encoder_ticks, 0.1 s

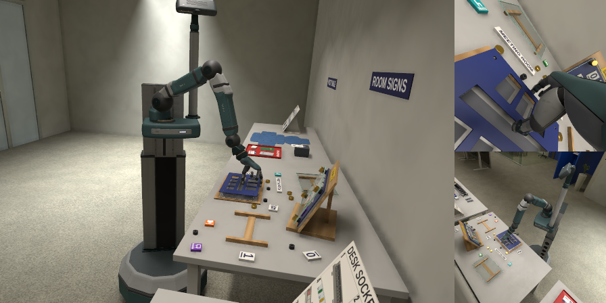R joints -55 52 112 -22 -17, 364 444 38, 17 -7 -98, 36 93 -1, 48, tips 16 5 124, 16 91 126, 7 45 63. Torso joints 766. Base. Camera 1713 40 606, -94 19 -28, 18 98 5
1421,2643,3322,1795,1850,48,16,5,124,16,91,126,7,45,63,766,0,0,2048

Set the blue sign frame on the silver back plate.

1420,2646,3320,1796,1851,33,18,30,122,17,65,125,7,44,64,766,0,0,2048
